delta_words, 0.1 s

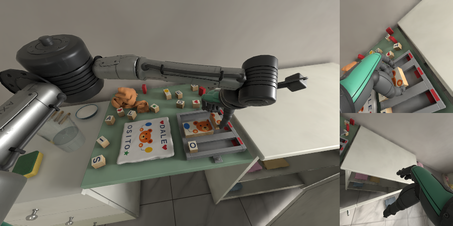R 452 64 32, 0 100 0, 24 0 97, 96, tips 15 -12 123, 21 106 124, 4 106 125, -13 107 122, -28 104 102. L 134 309 285, 0 100 0, 13 0 -99, 33, tips 15 -14 124, 15 -79 125, 6 -45 63, -10 -42 56, -22 -41 51. Base. Head 15 28. Camera 376, -5 70 72, 100 7 0

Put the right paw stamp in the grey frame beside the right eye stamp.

L right 1 down 13 tipleft 1 close 15t501484498i501515498m500500500r500500500l500500500 B500500500
